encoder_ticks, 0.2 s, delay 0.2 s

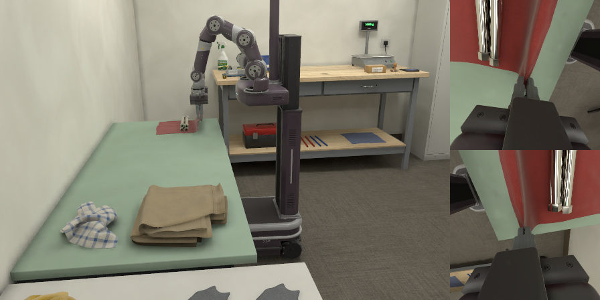R joints -14 20 31 113 0 16 -79, 363 -114 236, 1 0 -100, 100 4 1, 3. L joints -14 19 33 111 -1 17 -73, 360 116 235, -1 1 -100, -100 -4 1, 8. Torso joints 717. Base. Camera 301 2228 759, -3 -95 -32, -100 4 -2
1890,2279,2397,3333,2050,2226,1153,3,1891,2266,2427,3309,2041,2245,1213,8,717,0,0,2048

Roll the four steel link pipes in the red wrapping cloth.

1899,2289,2361,3290,2049,2293,1145,1,1905,2277,2392,3269,2041,2310,1198,8,717,0,0,2048
